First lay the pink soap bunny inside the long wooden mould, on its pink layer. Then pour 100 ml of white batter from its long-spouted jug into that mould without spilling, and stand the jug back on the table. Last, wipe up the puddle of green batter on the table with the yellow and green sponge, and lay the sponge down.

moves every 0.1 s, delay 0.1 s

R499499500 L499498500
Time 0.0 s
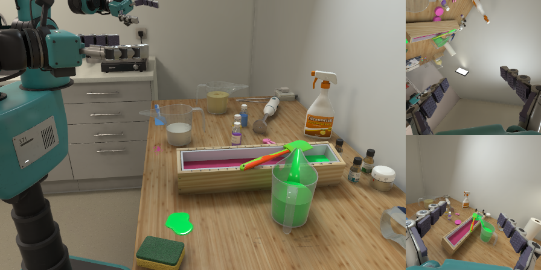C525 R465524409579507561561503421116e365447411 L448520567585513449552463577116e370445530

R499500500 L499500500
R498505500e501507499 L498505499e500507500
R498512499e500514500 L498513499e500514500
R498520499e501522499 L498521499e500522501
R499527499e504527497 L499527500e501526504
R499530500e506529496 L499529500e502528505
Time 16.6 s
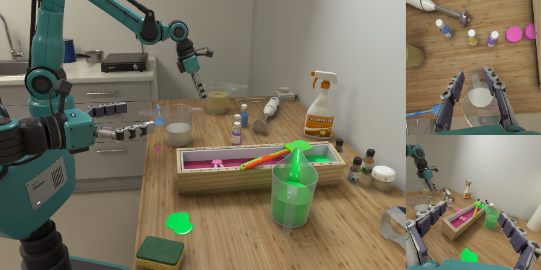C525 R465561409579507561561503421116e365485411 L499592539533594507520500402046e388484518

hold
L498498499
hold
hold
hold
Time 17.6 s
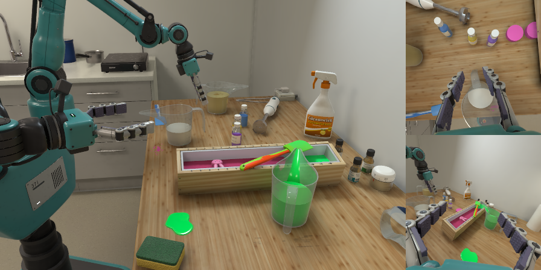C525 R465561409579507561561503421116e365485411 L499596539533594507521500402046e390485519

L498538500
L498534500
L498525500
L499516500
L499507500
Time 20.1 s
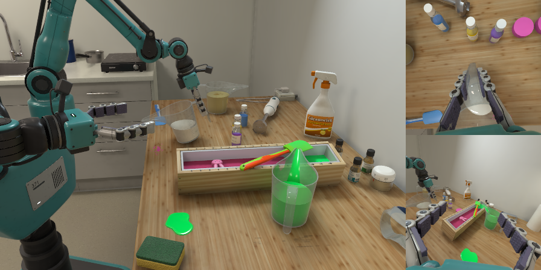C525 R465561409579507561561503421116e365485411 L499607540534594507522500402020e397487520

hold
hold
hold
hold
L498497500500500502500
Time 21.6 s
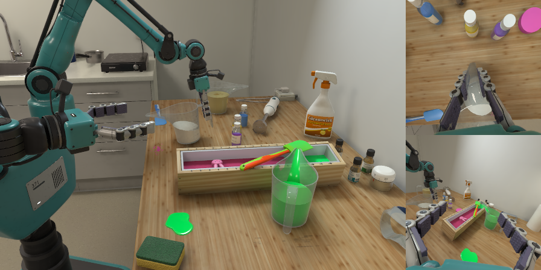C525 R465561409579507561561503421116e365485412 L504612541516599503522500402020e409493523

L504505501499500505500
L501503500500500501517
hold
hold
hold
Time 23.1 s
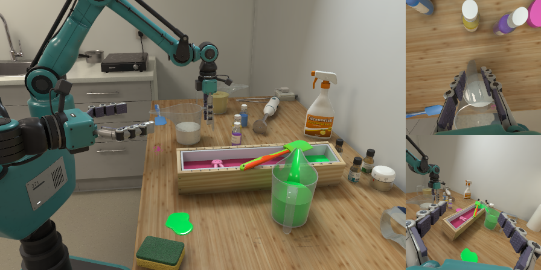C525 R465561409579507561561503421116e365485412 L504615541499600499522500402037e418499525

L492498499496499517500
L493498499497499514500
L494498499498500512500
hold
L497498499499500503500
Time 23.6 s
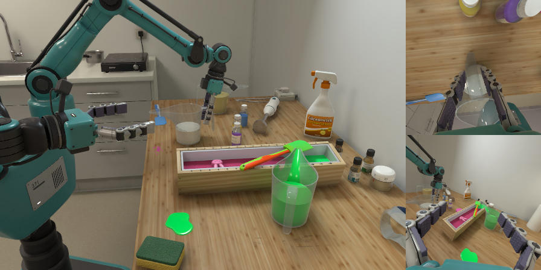C525 R465561409579507561561503421116e365485412 L502615541476597494523500403037e426506526

hold
L498498500
hold
L499498500500500500462
hold
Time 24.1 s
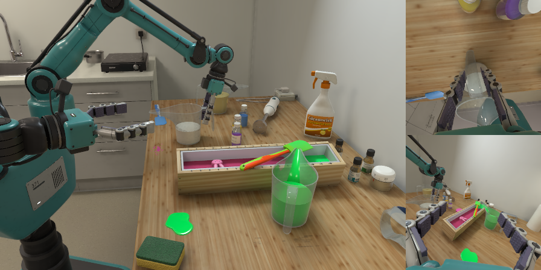C525 R465561409579507561561503421116e365485412 L501615541473596493523500403037e427507527

hold
hold
L499499500
hold
hold
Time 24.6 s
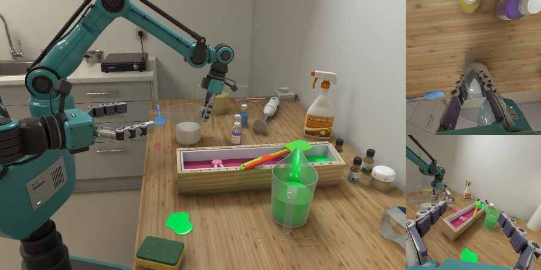C525 R465561409579507561561503421116e365485412 L501615541473596493523500403017e427507527

hold
L499489500
L499480500
L499476500
L498478499
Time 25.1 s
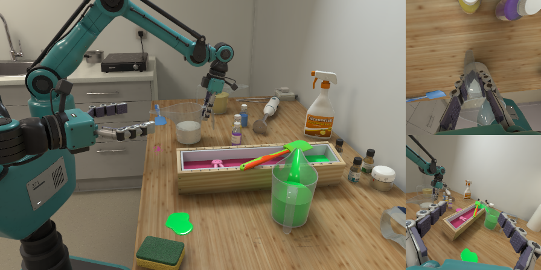C525 R465561409579507561561503421116e365485412 L501613541474596494523500403017e426506526

L499484499
hold
hold
hold
hold
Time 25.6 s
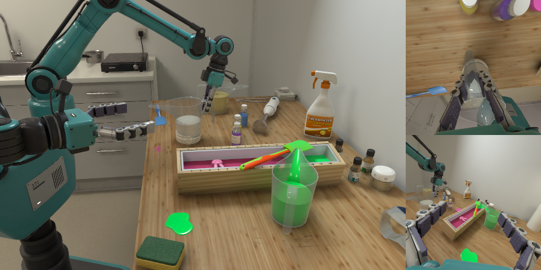C525 R465561409579507561561503421116e365485412 L501608541474596494523500403017e424504526

L506487486502494498500
L515477472505489494500
L521470460507485491500
L522469456507484490500
L522471456507483489500
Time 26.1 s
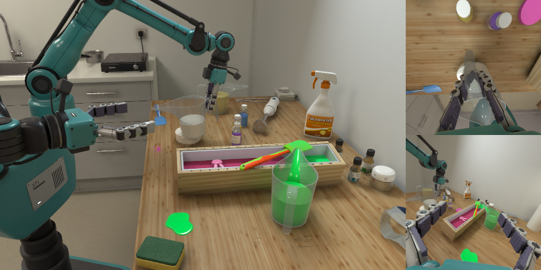C525 R465561409579507561561503421116e365485412 L506603534481598496533503406017e421501522

L523474457507483489500
L523477457507483489500
L523480457507483489500
L522484457506483489500
L522486457506483489500
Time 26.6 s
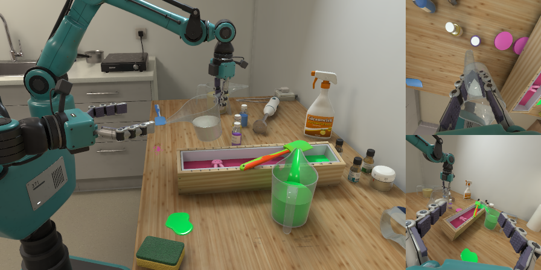C525 R465561409579507561561503421116e365485412 L516593515498600505556505418017e416497514

L522488457506483489500
L522489458507484490500
L519490464506486491500
L514492472504489493500
L508494484
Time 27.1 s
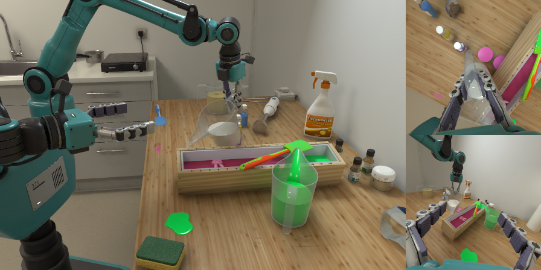C525 R465561409579507561561503421116e364485412 L526589497511598516575502434017e417499505

L503495493500497498500
hold
L499497500
hold
hold
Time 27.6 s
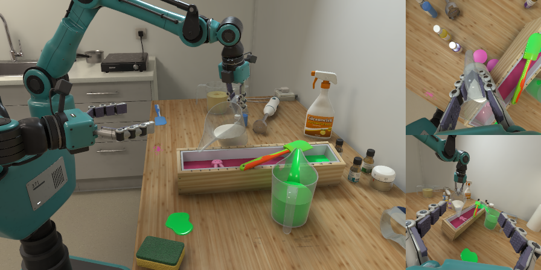C525 R465561409579507561561503421116e364485412 L528588493514597519579500439017e418499503

hold
hold
hold
hold
hold
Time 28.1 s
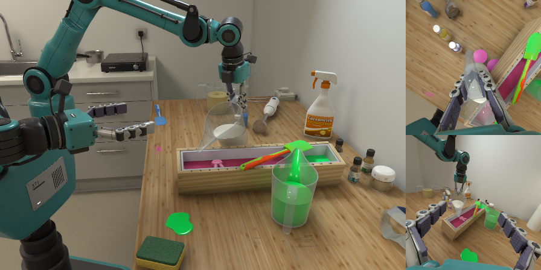C525 R465561409579507561561503421116e364485412 L528588493514597519579500439017e418499503

hold
hold
L496498497504500497500
L494498494508500493500
L491495491511500491500
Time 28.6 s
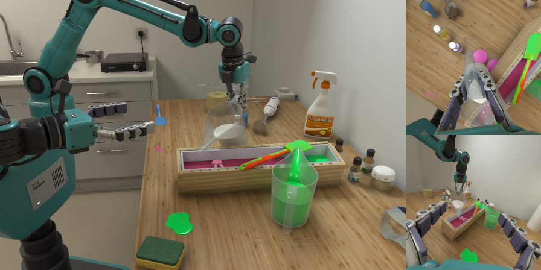C525 R465561409579507561561503421116e364485412 L528588493515597520579500439017e417499503

L491490491511500491500
L492488492509500493500
L494489494506500495500
L496491497
L497494498502500499500
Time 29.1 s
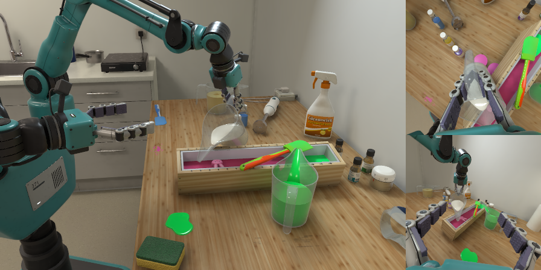C525 R465561409579507561561503421116e364485412 L525586490526591533579500439017e412496499

L498495499
L498496500501500499500
L498495500
L498495500
L498495499501500500500
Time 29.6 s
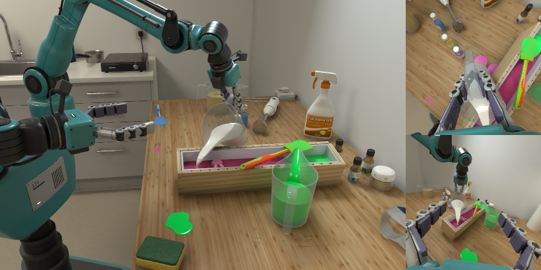C525 R465561409579507561561503421116e365485412 L525585489528589536579500439017e411496499

hold
L498496499501500499500
L498495499
hold
L497495500
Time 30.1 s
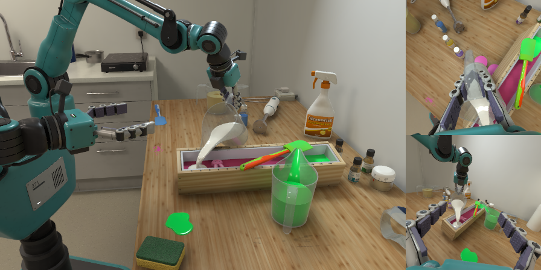C525 R465561409579507561561503421116e365485412 L524584488529588537579500439017e411495498

L498496500501500500500
L498496500501500499500
L498495499
hold
L498495500
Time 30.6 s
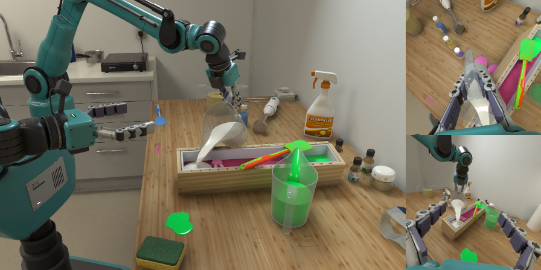C525 R465561409579507561561503421116e365485412 L524584488530587538579500439017e410495498

L498496500501500499500
L498496500
L498496499
L498495499
L498495499501500500500
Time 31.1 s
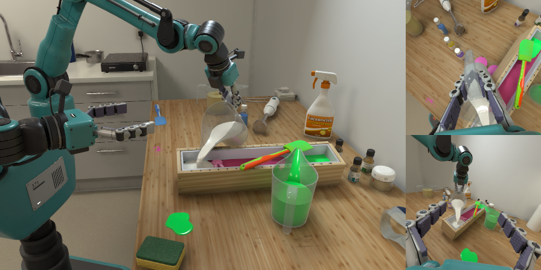C525 R465561409579507561561503421116e365485412 L524583488531587539579500439017e409495498

hold
L498496500501500499500
L498496500
L497495500
L497495499501500499500
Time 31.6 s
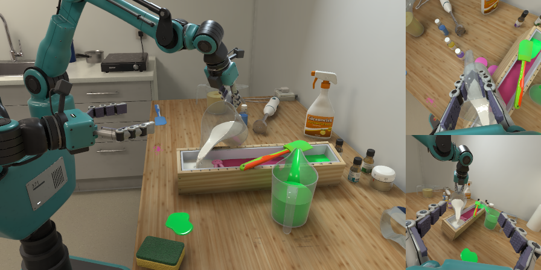C525 R465561409579507561561503421116e365485412 L523582487531586541579500439017e409495497

hold
L498496499
hold
L498496500500500500500
L499497500
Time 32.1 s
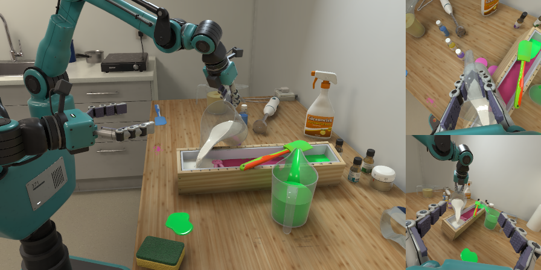C525 R465561409579507561561503421116e365485412 L523581487532585542579500439017e408494497

L502505504496500503500
L506514510491500506500
L509519514488500509500
L509518515486500510500
L508515513485500511500
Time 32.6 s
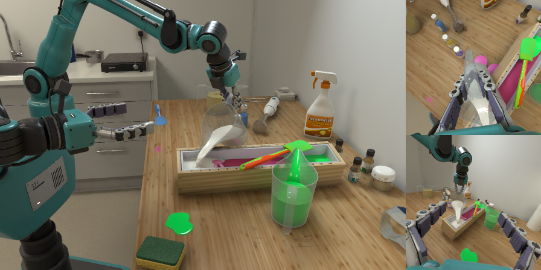C525 R465561409579507561561503421116e365485412 L525586489527590535579500439017e412496499

L507512511486500511500
L505507508490500508500
hold
hold
hold
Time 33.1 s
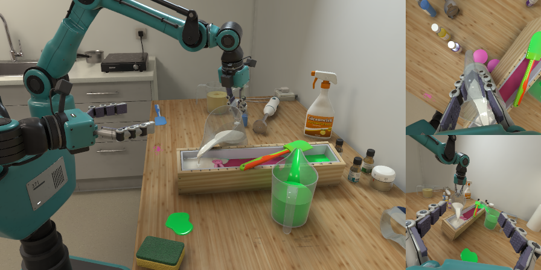C525 R465561409579507561561503421116e364485412 L528591493515597520579500439017e419500503

hold
L498497500499500500500
hold
hold
hold
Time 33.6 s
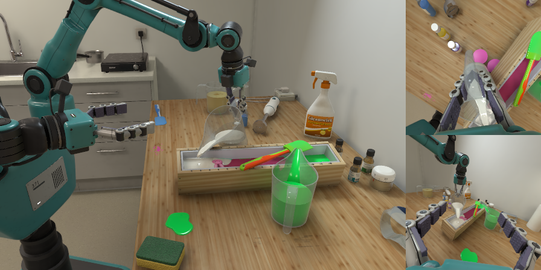C525 R465561409579507561561503421116e364485412 L528591493515597519579500439017e418500503

hold
hold
hold
hold
hold
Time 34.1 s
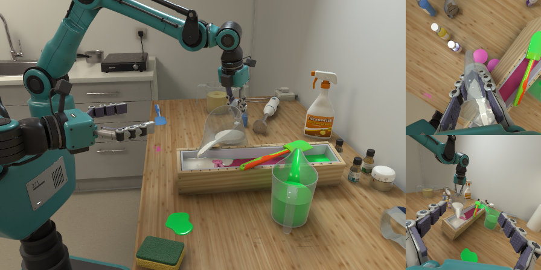C525 R465561409579507561561503421116e364485412 L528591493515597519579500439017e418500503

hold
hold
hold
hold
hold
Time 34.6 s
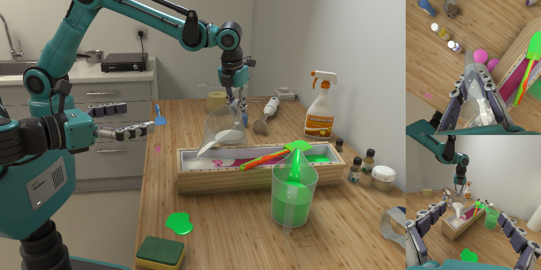C525 R465561409579507561561503421116e364485412 L528591493515597519579500439017e418500503

hold
L501498503495500504500
L503499505490500507500
L504500507487500510500
L504500507486500511500
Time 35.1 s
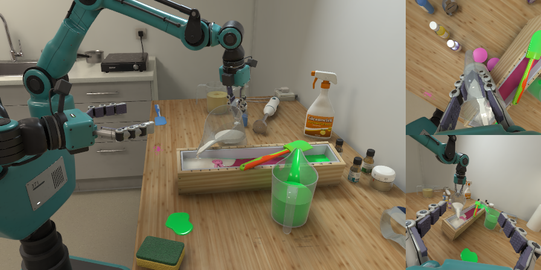C525 R465561409579507561561503421116e364485412 L528591493511598514579500439017e420501504

L502499505486500511500
L501496503487500510500
L500492502489500508500
L499487501490500507500
L498484500492500506500
